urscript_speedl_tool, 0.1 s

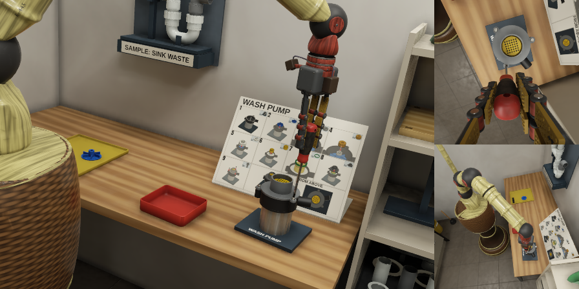R 256 372 1070, 0 100 0, 71 0 70, 30. Base. Camera 666, 4 36 93, 99 -11 0

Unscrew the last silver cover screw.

speedl(in_tool([0.003, 0.003, -0.001, -0.01, -0.01, -2.12]), a=5)
rq_move(214)
set_base([0.000, 0.000, 0.00])
